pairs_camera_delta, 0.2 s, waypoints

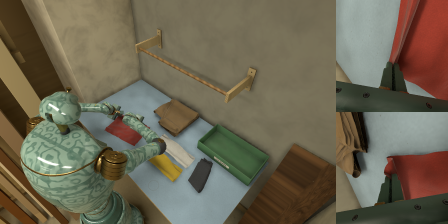R -186 95 1474, 29 23 93, -44 89 -9, 2. L -372 21 1565, 26 23 94, -41 90 -10, 3. Base. Camera 1158, -2 -71 -70

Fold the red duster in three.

R: position x=-6 y=+15 z=-1 rotation rx=+0.5 ry=+0.3 rz=-0.2 grip=+2 | L: position x=-6 y=+12 z=+0 rotation rx=+0.7 ry=+0.1 rz=-0.1 grip=-3 | base forward=+0 left=+0 turn_left=+0.0
